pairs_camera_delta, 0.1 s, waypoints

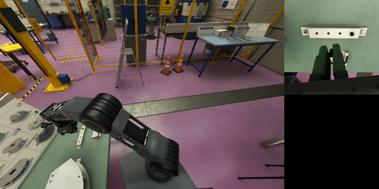R -422 220 583, -1 71 71, -36 -66 66, 9. Base. Camera 675, 0 -71 -71

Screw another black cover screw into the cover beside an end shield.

position x=+0 y=+7 z=-35 rotation rx=+0.4 ry=-24.4 rz=-24.5 grip=-9
